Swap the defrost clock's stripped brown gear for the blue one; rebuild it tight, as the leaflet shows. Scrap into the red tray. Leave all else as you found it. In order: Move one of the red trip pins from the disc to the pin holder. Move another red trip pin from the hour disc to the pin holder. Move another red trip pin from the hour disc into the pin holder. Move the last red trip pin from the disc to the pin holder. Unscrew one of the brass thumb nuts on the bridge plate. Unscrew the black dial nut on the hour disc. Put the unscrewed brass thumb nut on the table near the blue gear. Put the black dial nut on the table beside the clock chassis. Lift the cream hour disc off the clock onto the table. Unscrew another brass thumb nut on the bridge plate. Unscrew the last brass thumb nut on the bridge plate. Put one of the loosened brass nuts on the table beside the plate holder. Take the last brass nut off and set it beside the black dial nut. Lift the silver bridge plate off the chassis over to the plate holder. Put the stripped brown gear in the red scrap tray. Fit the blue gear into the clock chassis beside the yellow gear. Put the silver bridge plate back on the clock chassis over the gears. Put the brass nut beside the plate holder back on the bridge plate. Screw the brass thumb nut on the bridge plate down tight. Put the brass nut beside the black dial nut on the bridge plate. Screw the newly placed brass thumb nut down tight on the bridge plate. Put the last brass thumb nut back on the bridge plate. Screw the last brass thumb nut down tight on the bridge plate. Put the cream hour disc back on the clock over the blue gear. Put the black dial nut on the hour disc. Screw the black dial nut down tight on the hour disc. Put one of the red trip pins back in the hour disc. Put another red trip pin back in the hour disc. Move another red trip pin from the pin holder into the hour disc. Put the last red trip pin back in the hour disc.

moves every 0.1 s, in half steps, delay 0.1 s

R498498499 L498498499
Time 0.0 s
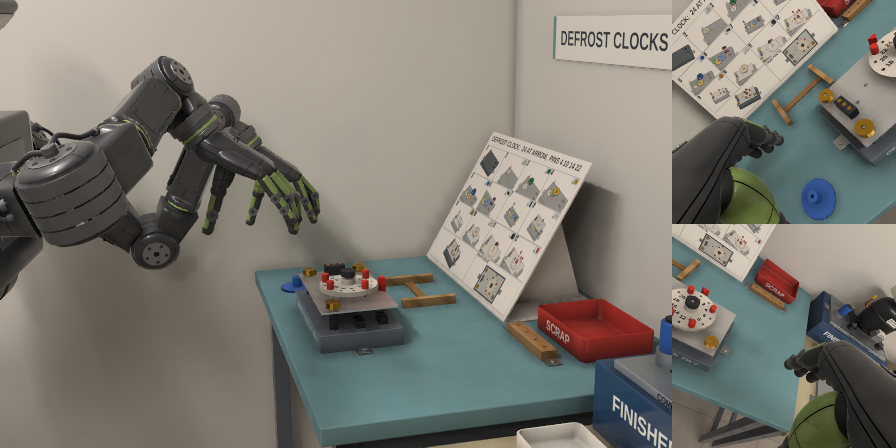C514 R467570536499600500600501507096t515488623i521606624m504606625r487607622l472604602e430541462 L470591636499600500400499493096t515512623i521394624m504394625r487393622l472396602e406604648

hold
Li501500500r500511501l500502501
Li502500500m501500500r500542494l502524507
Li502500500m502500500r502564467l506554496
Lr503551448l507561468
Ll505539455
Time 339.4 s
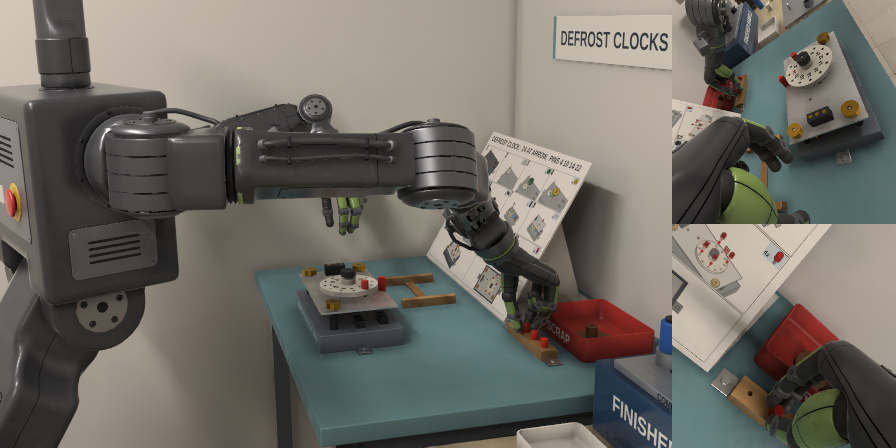C514 R570621565500600501595500531005t515535625i524555626m507556626r490540566l479539560e526542488 L496596639500600501451500587048t515484624i523422626m506422625r490459566l478461560e418559638

Rt501512495i498494497m499493496
Rt501507498i499496499m500495498r500500497l501500497
Ri499496498r500500497
Rr500500497l501501498
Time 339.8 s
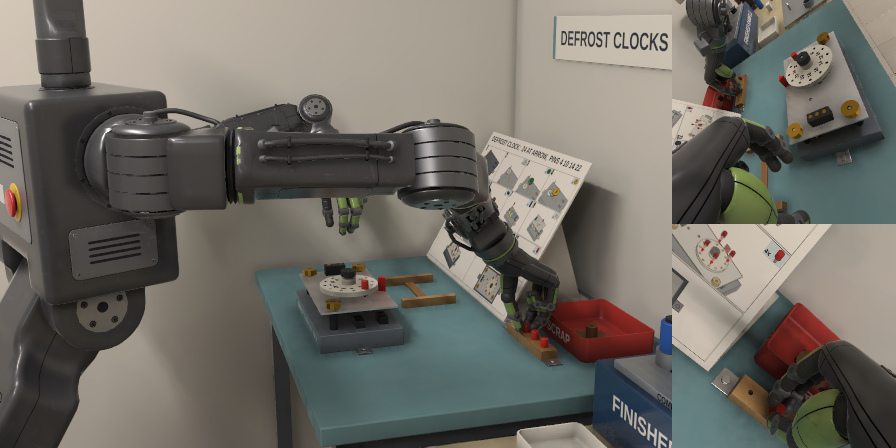C514 R570621565500600501595500531003t515537624i524555626m506556625r490540563l479539557e526542488 L496596639500600501451500587048t515484624i523422626m506422625r490459566l478461560e418559639

Rr500500497l500500498
R498492499
R498486499r500501497l500500498
R496480499
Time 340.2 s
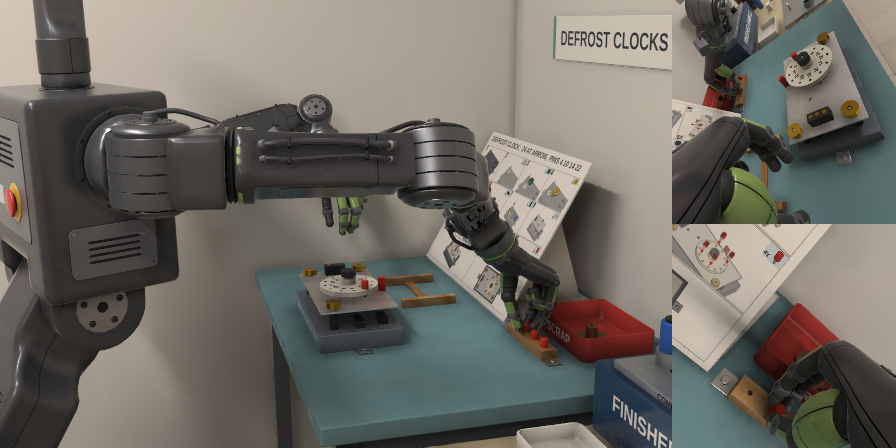C514 R570620565500600501595500531004t515536624i524555625m506556625r490540559l479540554e526541488 L496596639500600501451500587048t515484624i523422626m506422625r490459566l478461560e418559639

R497478497r500501498l500501498
R499472498t500508497r500501498l500501498
R498462499
R498440499r499501499
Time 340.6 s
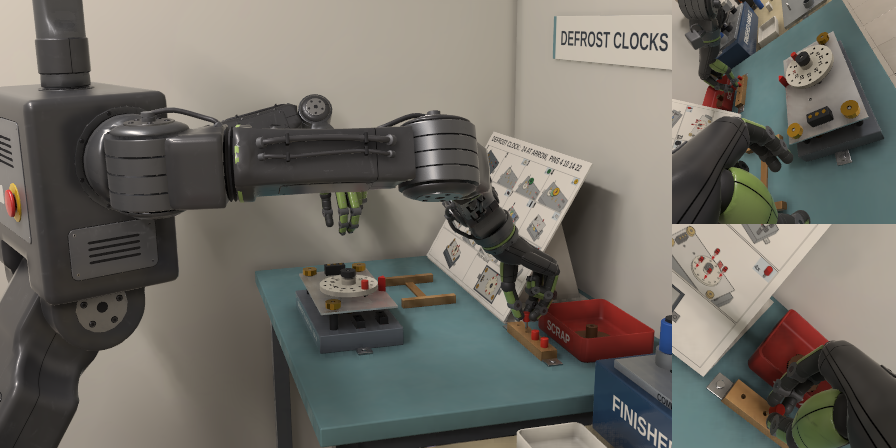C514 R570615565500600501595500531003t515537624i524555625m506555625r490541557l478541552e526539487 L496596639500600501451500587048t515484624i523422626m506422625r490459566l478461560e418559638

R496420499
R484408499i499495499r499502499l500501499
R466412502
R439438507498510499500t501509497m499495497
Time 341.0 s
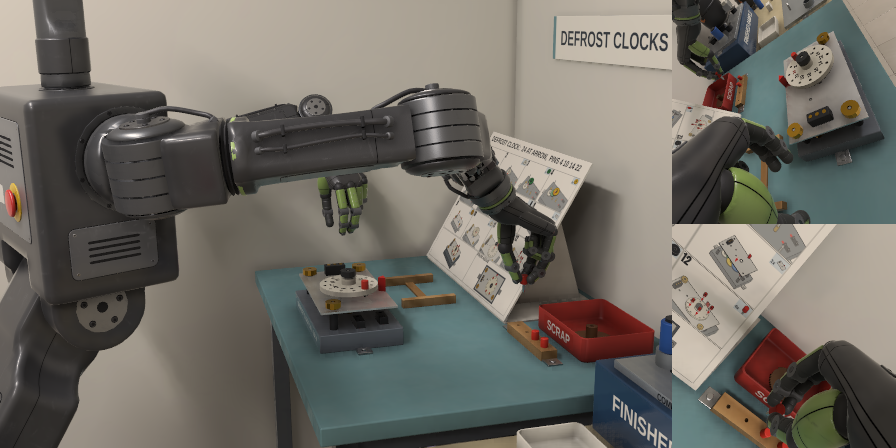C514 R567596565500600501595500531003t515537624i524554625m506555625r490543556l478542551e525529484 L496596639500600500451500587048t515484624i523422626m506422625r490459566l478461560e418559638

R417470511498522499500t501510497i498494498m499494497e494472525
R404490515500526500500e493478536
R397498515499524502500t501511496i498493497m500494497
R395502514499524502500
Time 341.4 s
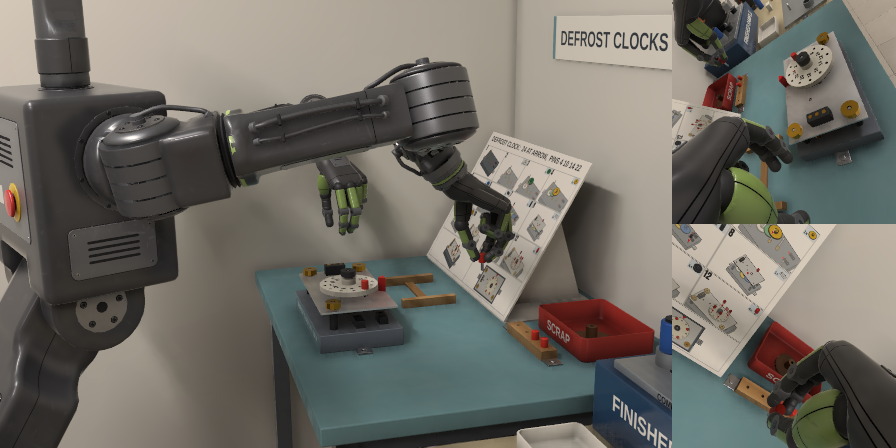C514 R547592568500600500599500515003t515537624i523554625m506555625r489543556l478542551e524524489 L496596639500600500451500587048t515484624i523422626m506422625r490459566l478461560e418559638

R395500514500524500500
R395500514500522500500
R395500514499522502500
R393500514499524502500
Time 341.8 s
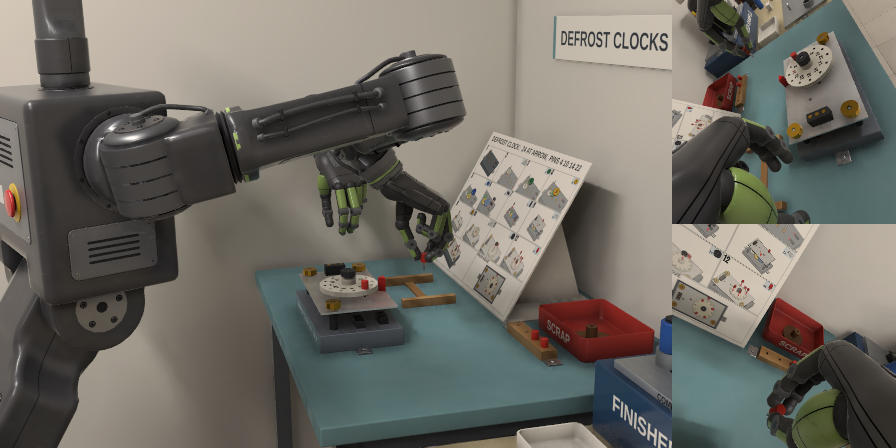C514 R528592571500600501600500500003t515537623i523554625m506555625r489543556l478542551e522523498 L496596639500600500451500587048t515484624i523422626m506422625r490459566l478461560e418559638

R395500514499524502500
R396500512499522502500
R400502512500522500500e460492576
R411508511500520500500t500509497i499495498m500495498e458486569
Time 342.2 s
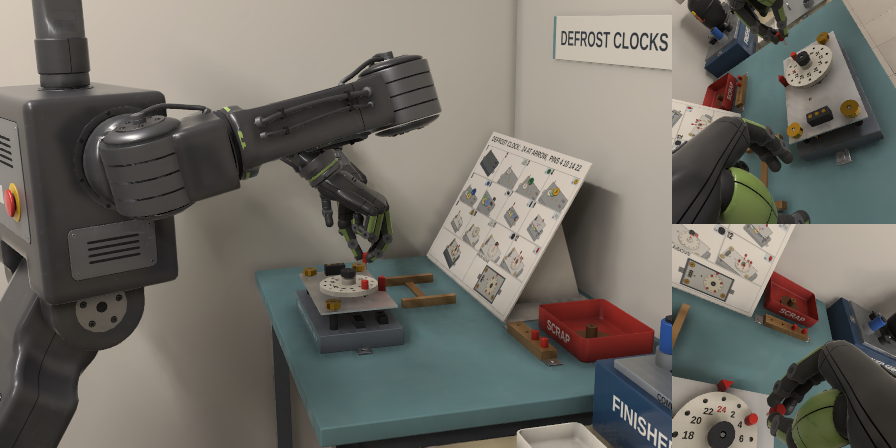C514 R505593574500600500598500482003t515537623i523554625m506555625r489543556l478542551e517524513 L496596639500600500451500587048t515484624i523422626m506422625r490459566l478461560e418559638

R431516508500516500500t500510497i499494498m500494498e464500558
R461526503t500507498i499496498m500496498
R488528498499502502500
R501518498
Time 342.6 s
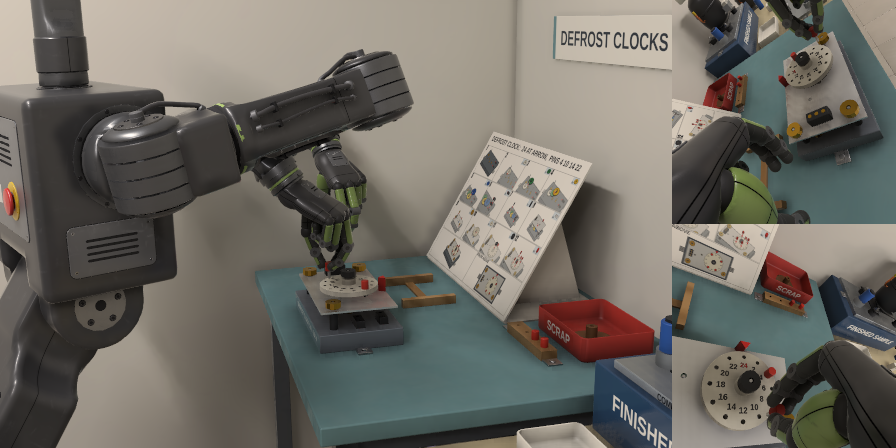C514 R493597576501600500596499473003t515536624i524554625m506555625r489543556l478542551e510523525 L496596639500600500451500587048t515484624i523422626m506422625r490459566l478461560e418559638

Ri499496499
R499498498
hold
hold
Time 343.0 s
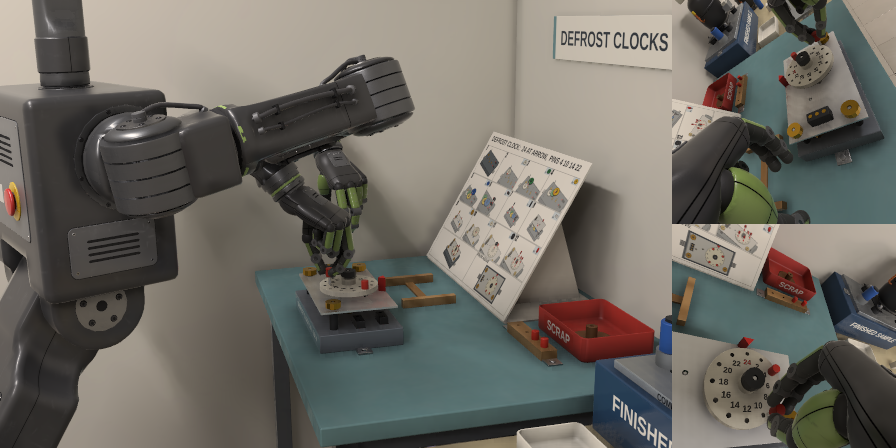C514 R493599577500600500596500473003t515536624i524554625m506555625r489543556l478542551e510525526 L496596639500600500451500587048t515484624i523422626m506422625r490459566l478461560e418559638

R498502499499500498500
R498506499498500493500
R498508499
R499508498
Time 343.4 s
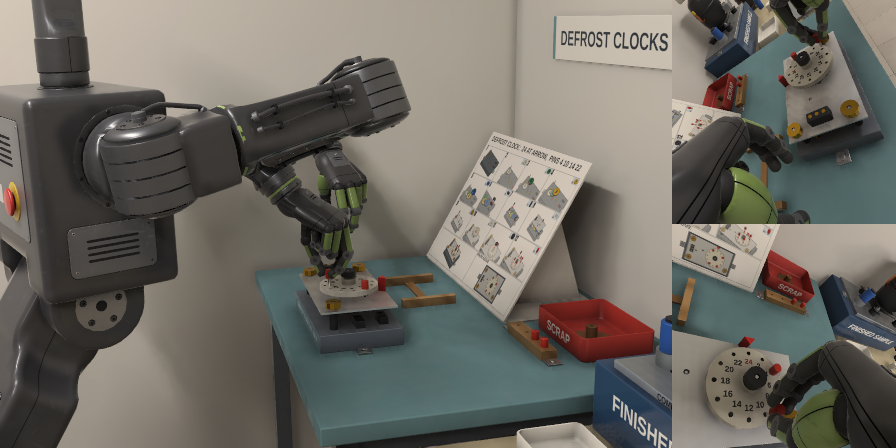C514 R493600577503600499596497473003t515536624i524554625m506555625r489543556l478542551e509525527 L496596639500600500451500587048t515484624i523422626m506422625r490459566l478461560e418559638

R499506496500500500500
R501504496
R501504496
R499504498
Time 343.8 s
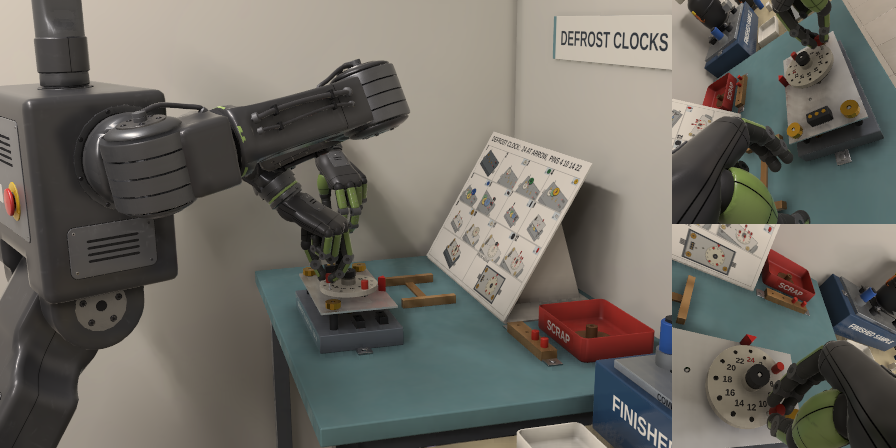C514 R493601577503600498596497473003t515536624i524554625m506555625r489543556l478542551e508526528 L496596639500600500451500587048t515484624i523422626m506422625r490459566l478461560e418559638

R499504498
R499502498
hold
R499500498
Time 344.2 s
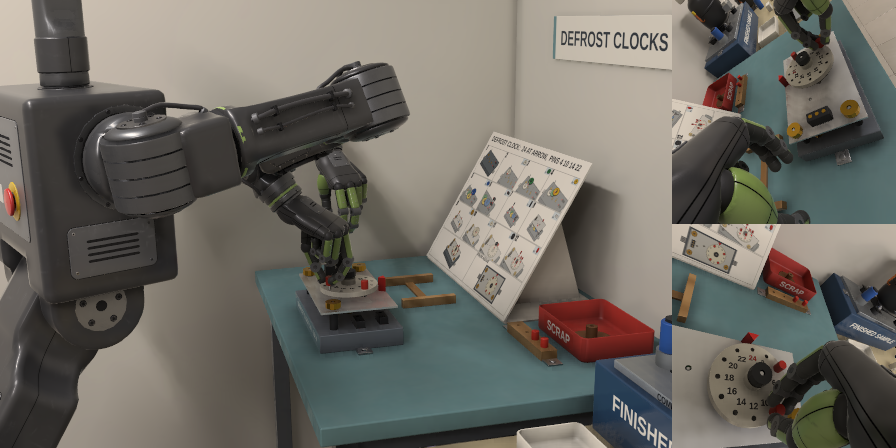C514 R493602577503600498596497473003t515536624i524554625m506555625r489543556l478542551e508527528 L496596639500600500451500587048t515484624i523422626m506422625r490459566l478461560e418559638

hold
hold
hold
Rt500508498i499495498
R501498496
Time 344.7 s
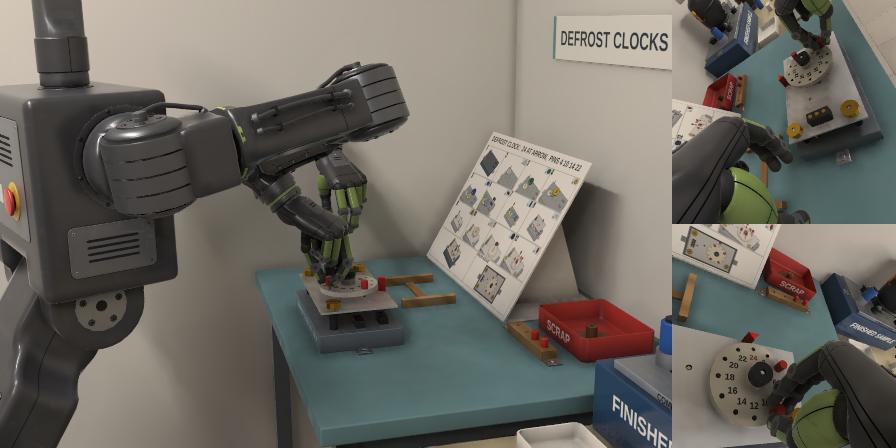C514 R493603577503600498596497473003t515536624i524554625m506555625r489543556l478542551e508527528 L496596639500600500451500587048t515484624i523422626m506422625r490459566l478461560e418559638

hold
hold
R499498496
hold
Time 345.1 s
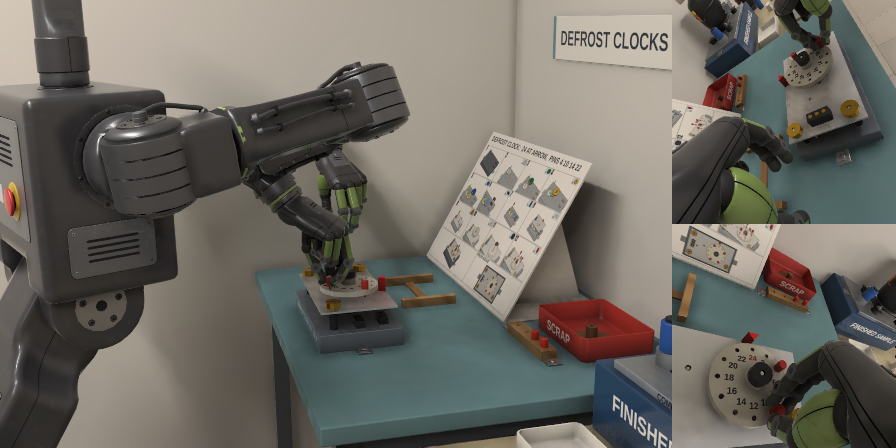C514 R493603577503600498596497473003t515536624i524554625m506555625r489543556l478542551e508527528 L496596639500600500451500587048t515484624i523422626m506422625r490459566l478461560e418559638

hold
hold
R501504498
R501510498t501507498i499496499m500497499
Rt500502500i500499500m500499500
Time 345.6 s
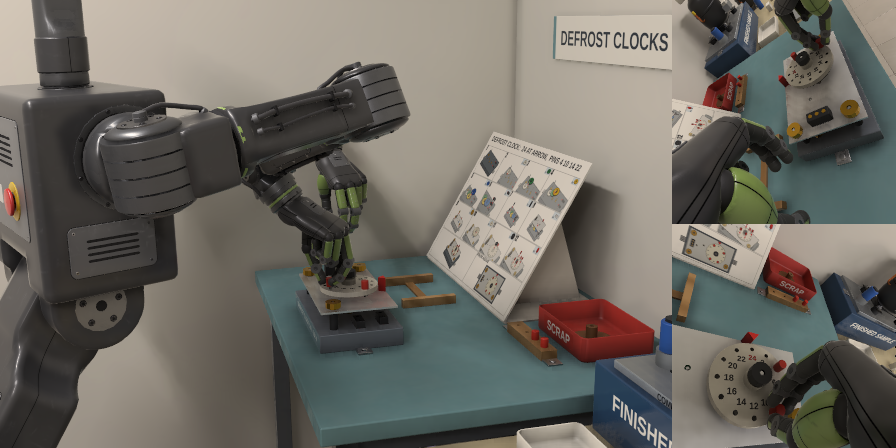C514 R493603577503600498596497473003t515536624i524554625m506555625r489543556l478542551e508527528 L496596639500600500451500587048t515484624i523422626m506422625r490459566l478461560e418559638

Rt500499500i500501500m500501500
R499498498500502500500t500497500i500503500m500503500
Rt500495500i500505500m500505500
Rt500493500i500510500m500508500r500498504l501498504
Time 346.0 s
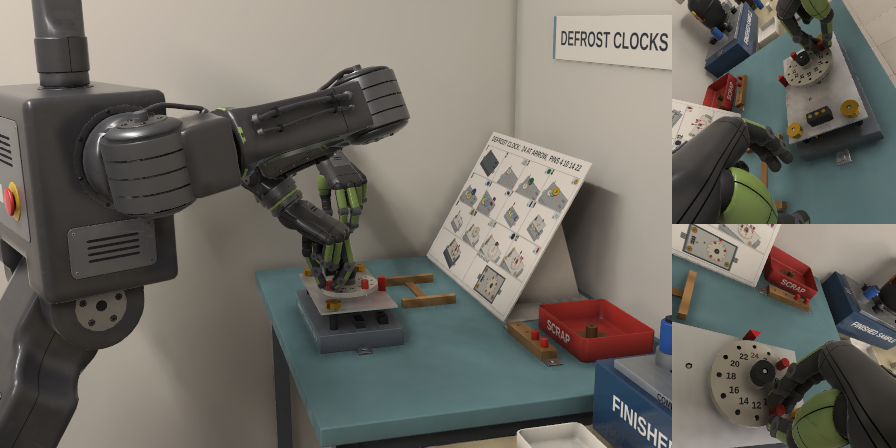C514 R493604577503600498596497472008t515534624i524556625m506558625r489543556l478542551e508528529 L496596639500600500451500587048t515484624i523422626m506422625r490459566l478461560e418559638

R499496496t500496500i500508500r500499503l500499503
R499484496i500504500m500503500r500498507l501498506
R504470495r500500504l500500503
R522462490500496500500r500500504l500500503
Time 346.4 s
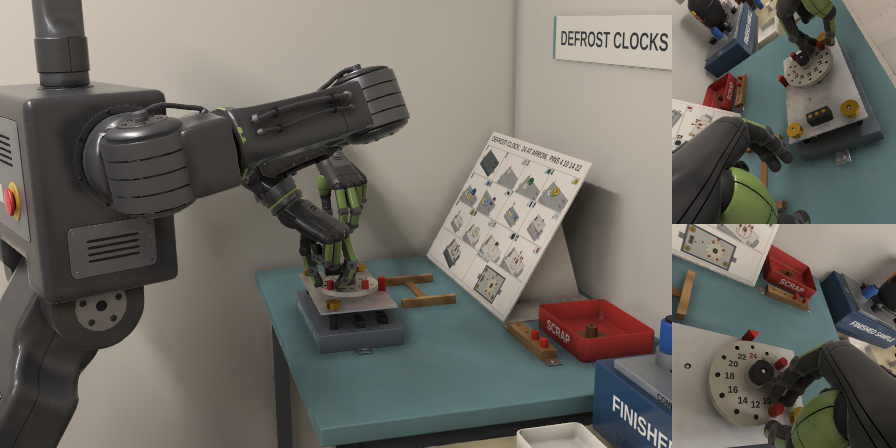C514 R493603577503600498596497472020t514529624i524564625m506564625r490541560l478540555e508528528 L496596639500600500451500587048t515484624i523422626m506422625r490459566l478461560e418559638

R546464485500490500500r500500502l500500502
R573476478502484501500r500500502
R590490471499480502500r500500502
R600498467499478502500l501500501
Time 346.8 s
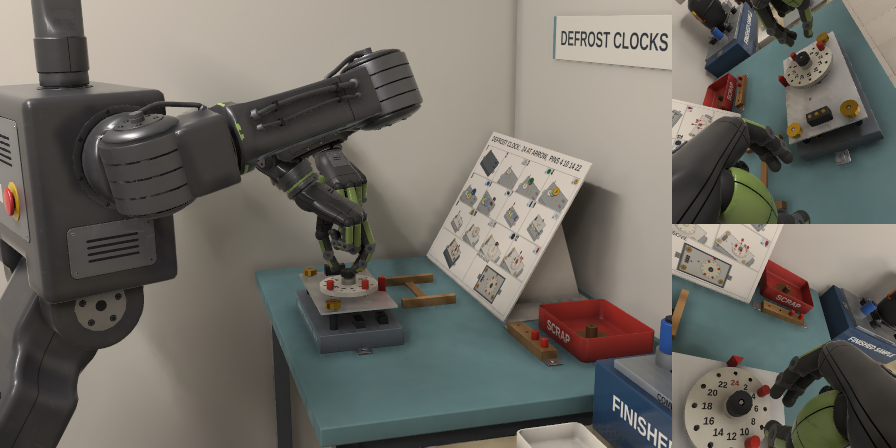C514 R505597573503600499598497481020t515529624i524564625m506564625r490541564l478540558e516521515 L496596639500600500451500587048t515484624i523422626m506422625r490459566l478461560e418559638

R599498469502478501500r500499501
R597496469502478501500
R597496471500480500500r500499501l500499501
R599496471500480500500
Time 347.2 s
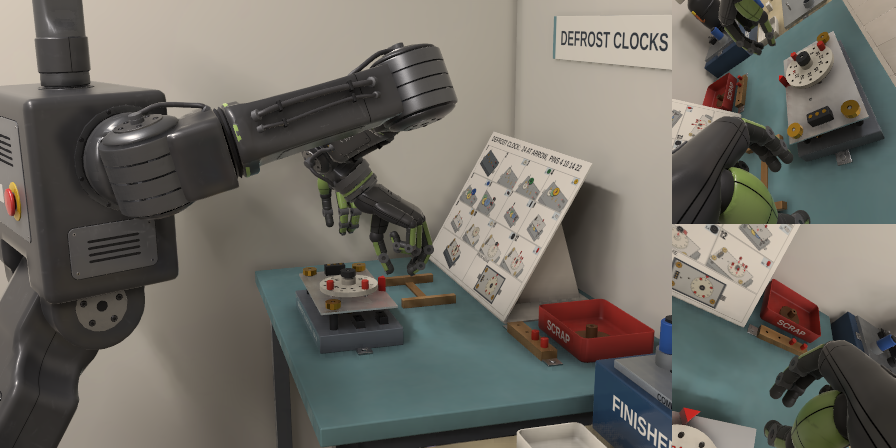C514 R524597568501600499600499495020t515529624i524564625m506564625r490541566l479540559e521520501 L496596639500600500451500587048t515484624i523422626m506422625r490459566l478461560e418559638

R599496469500478500500
R597498469502478501500
R597498471502478501500
R597498469500478500500
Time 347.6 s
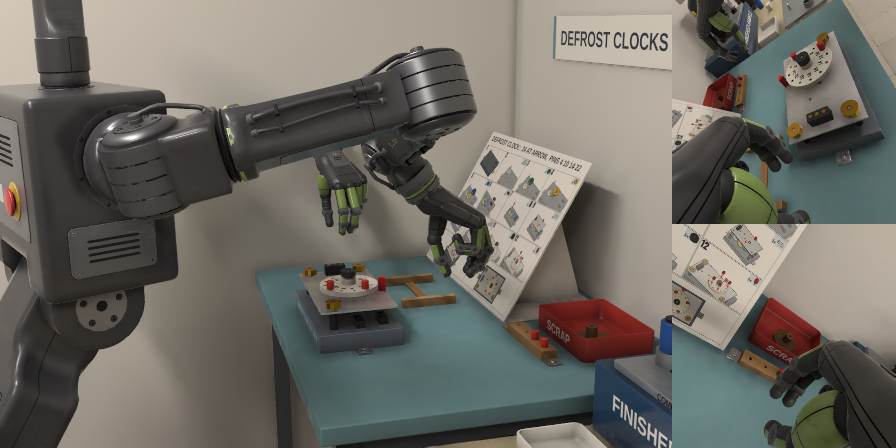C514 R548597561500600500599500513020t515529624i524564625m506564625r490540566l478539560e524522483 L496596639500600500451500587048t515484624i523422626m506422625r490459566l478461560e418559638

R595500470501480498500
R585518475501482498500
R568540481500484500500
R541562487502490501500
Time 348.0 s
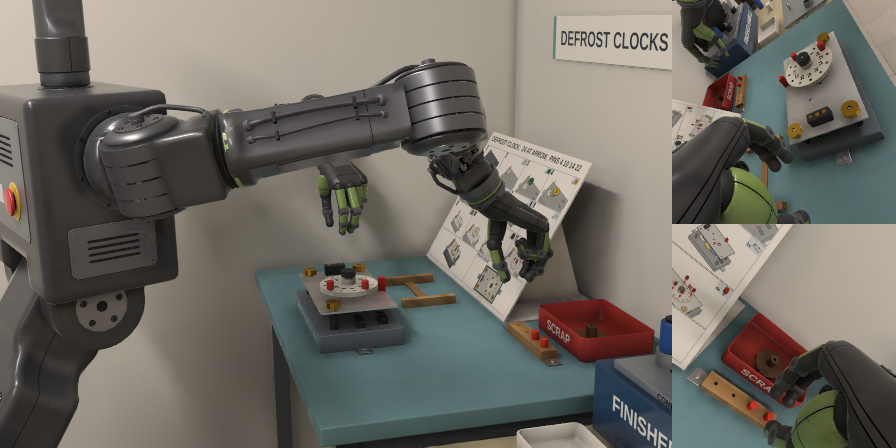C514 R568600555500600500596500528020t515529624i524564625m506564625r490540566l478539560e525527477 L496596639500600501451500587048t515484624i523422626m506422625r490459566l478461560e418559638

R514572494
R501560498
R498538501
R496518501
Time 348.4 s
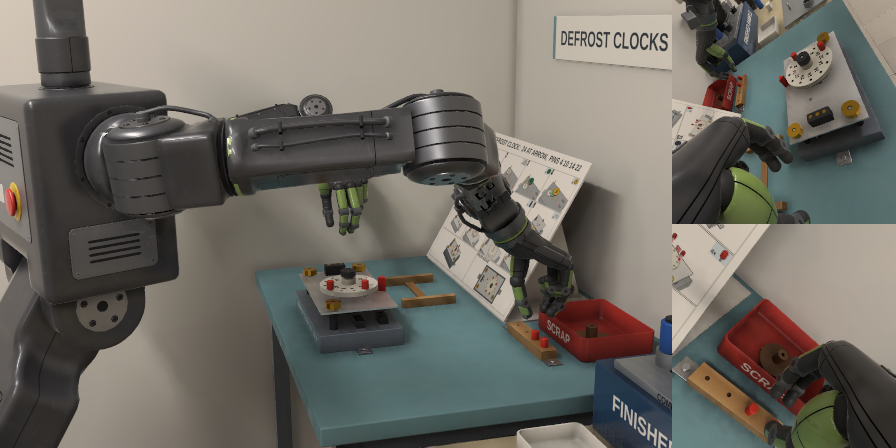C514 R572612554500600500595500531020t515529624i524564625m506564625r490540566l478539560e526533478 L496596639500600501451500587048t515484624i523422626m506422625r490459566l478461560e418559638

hold
R496498499
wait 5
R498498501
hold
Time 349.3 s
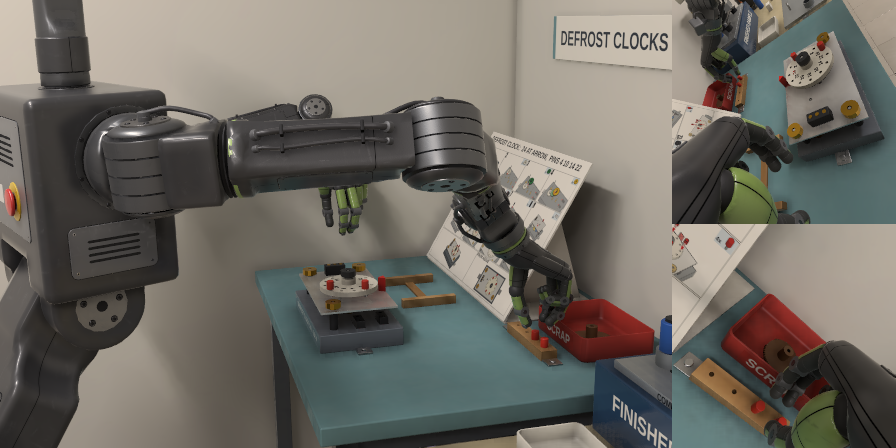C514 R572615554500600501595500531020t515529624i524564625m506564625r490540566l478539560e526534479 L496596639500600501451500587048t515484624i523422626m506422625r490459566l478461560e418559638

hold
hold
R496506507
R495516515e500504529
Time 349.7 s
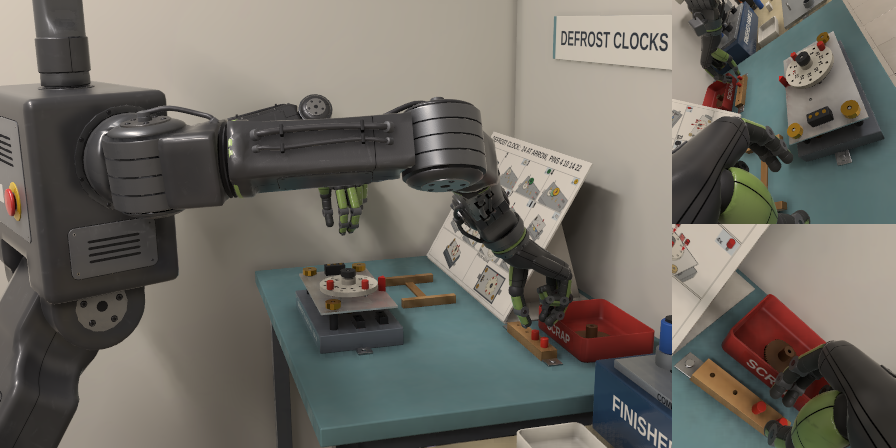C514 R572615555500600501595500531020t515529624i524564625m506564625r490540566l478539560e526535479 L496596639500600501451500587048t515484624i523422626m506422625r490459566l478461560e418559638

R497524511e500512527
R501522504
R498516499
R499504498t500504500i499495500m500495500
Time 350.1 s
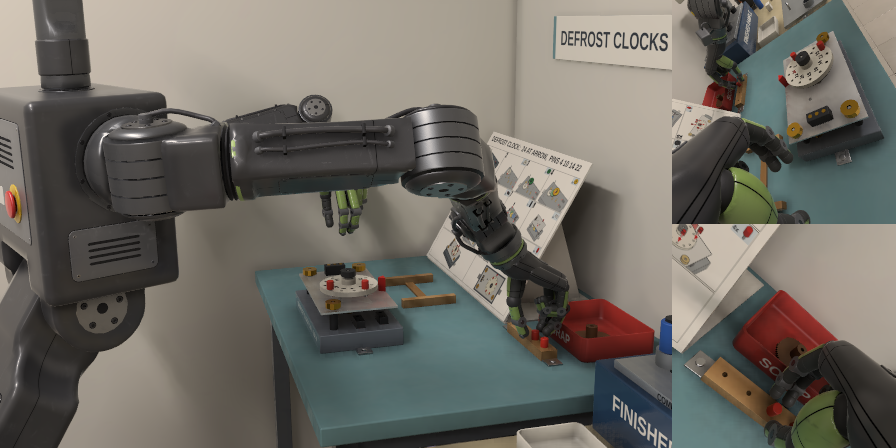C514 R572621557500600500595500531020t515529624i524564625m506564625r490540566l478539560e526537483 L496596639500600500451500587048t515484624i523422626m506422625r490459566l478461560e418559639

hold
R499500498498500499500t500504500i500494500m500494500
Rt500504500i500494500m500494500
R498498499500498500500t500504500i500495500m500494500
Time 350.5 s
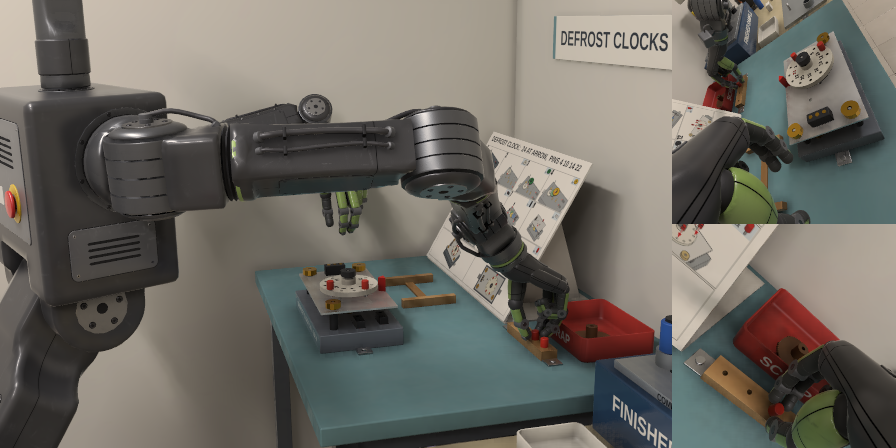C514 R572621557500600500595500531009t515534624i524557626m506557626r490540566l478539560e526537484 L496596639500600501451500587048t515484624i523422626m506422625r490459566l478461560e418559639

Ri500495500m500494500
Rt500501500i500498499m500498499
Rt501506498i499496498m500497498r500500499l501501499
R496498499t501510497i498495498m499495497r500500497l501500497
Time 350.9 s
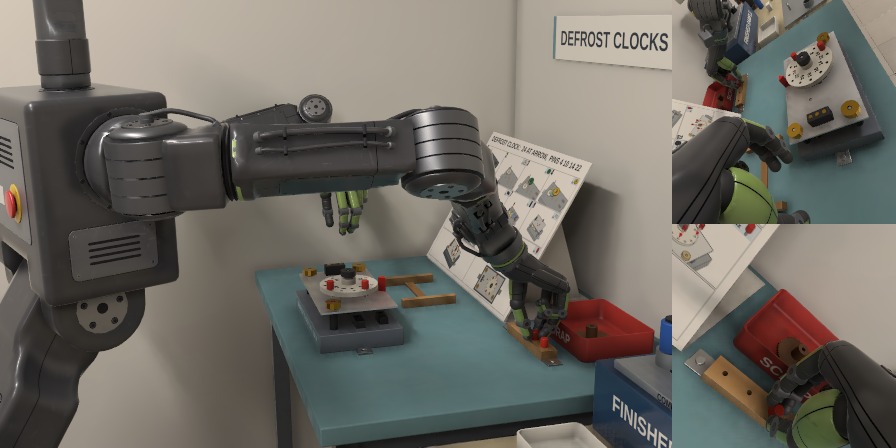C514 R572621557500600500595500532006t515534625i524555626m507555626r490540566l478539560e526537483 L496596639500600501451500587048t515484624i523422626m506422625r490459566l478461560e418559639

Rt501509497m499495497l501501497
Rr500500497
Ri499493498m500495498r500500497l501501497
hold
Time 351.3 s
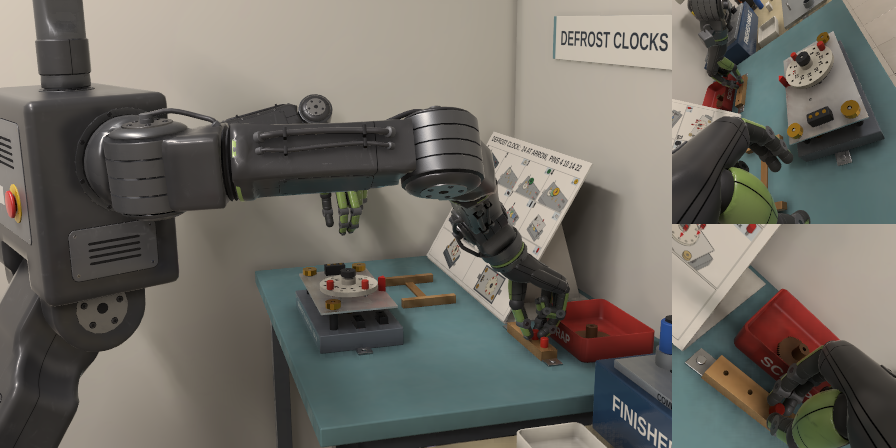C514 R572621557500600500595500532003t515537624i524556626m506554625r490540563l479540557e526537483 L496596639500600501451500587048t515484624i523422626m506422625r490459566l478461560e418559639

Rt501509497i499492497r500500497
R496492499r500501497l500500498
R496488499
R496482499m500495497r500501497l500500498
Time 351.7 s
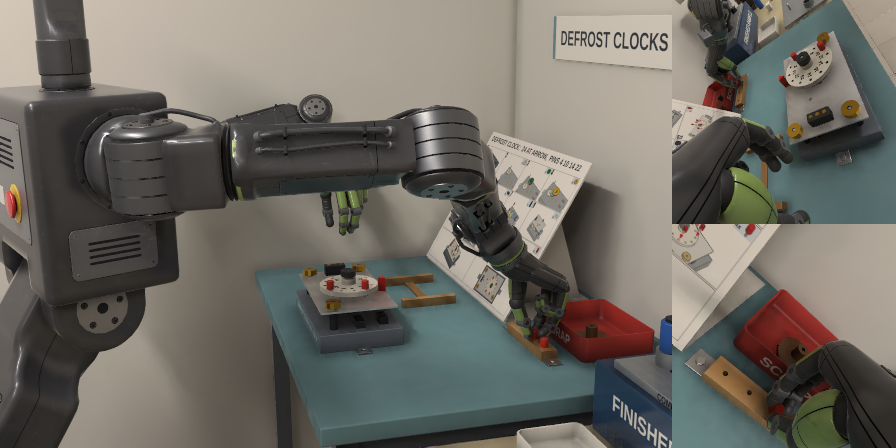C514 R572620557500600500595500532003t515537624i525554626m506554626r490540559l479540554e526537483 L496596639500600501451500587048t515484624i523422626m506422625r490459566l478461560e418559639

R497476497t501510497l500501498
R499468498r500501498
R498460499
R498436499t501511497m499495498r500501499l500501499
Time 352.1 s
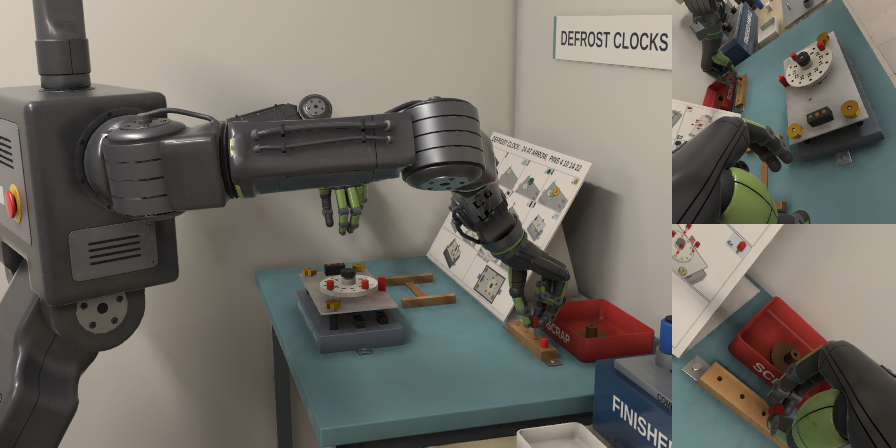C514 R572614557500600500595500532003t515536624i525554626m507554625r490542557l478541552e526533482 L496596639500600501451500587048t515484624i523422626m506422625r490459566l478461560e418559639

R494414500r500501499
R477406506500498500500
R457414512500496500500t502511496i497493497m500494497r499501499
R429442522500490500500
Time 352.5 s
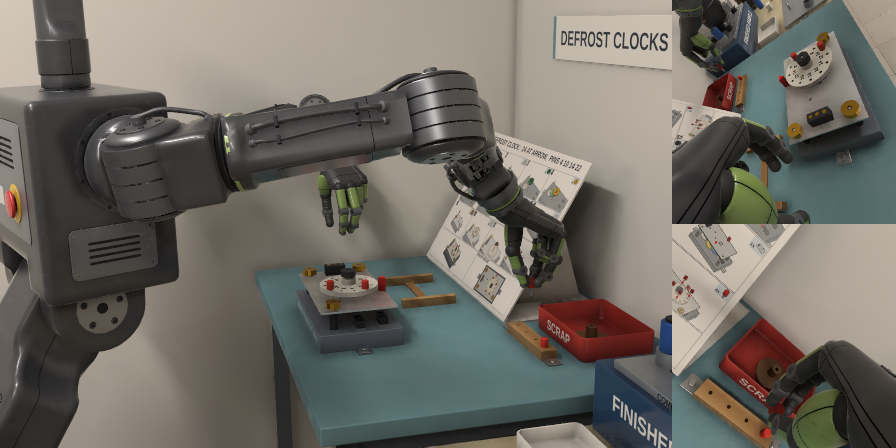C514 R567596558500600500594500533002t514537624i525554626m506554625r490542556l478542551e525524478 L496596639500600501451500587048t515484624i523422626m506422625r490459566l478461560e418559639

R407476530498486499500e495474509
R397494536498484499500e497482524
R397498538499484502500e498488529
R395500535499486502500e496490532
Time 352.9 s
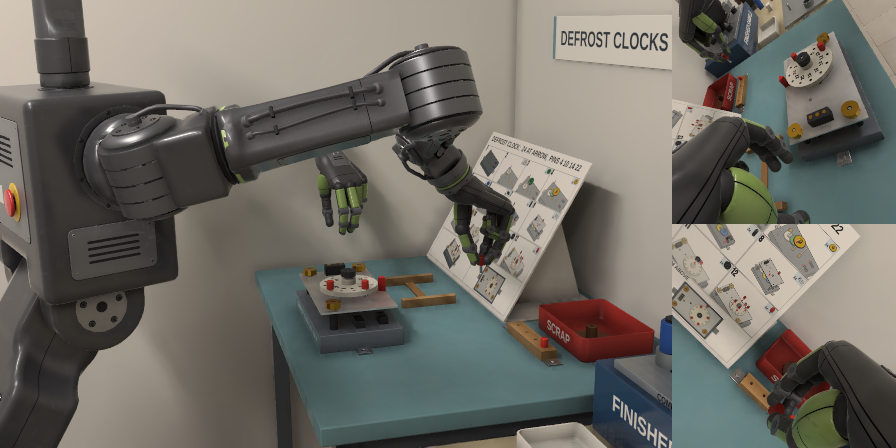C514 R549592565501600500591500542002t515537624i524555626m506553625r490543556l478542551e524520480 L496596639500600500451500587048t515484624i523422626m506422625r490459566l478461560e418559638

R395500535500486500500
R395500535500486500500
R395498535500486500500
R395500535499486502500
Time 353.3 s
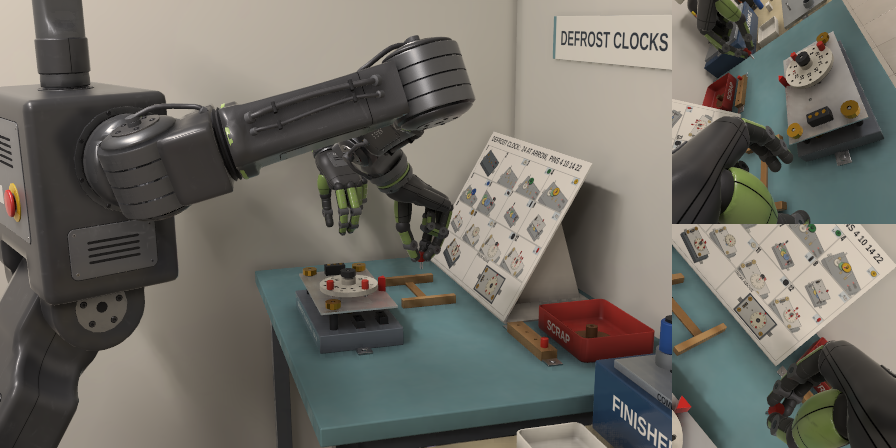C514 R527592573501600500586499551002t515537624i524555626m506553625r490543556l478542551e523518488 L496596639500600500451500587048t515484624i523422626m506422625r490459566l478461560e418559638

R397500536499486502500
R395500535500484500500
R398500534500486500500
R407506530500486500500t501511496i498491497m500496498
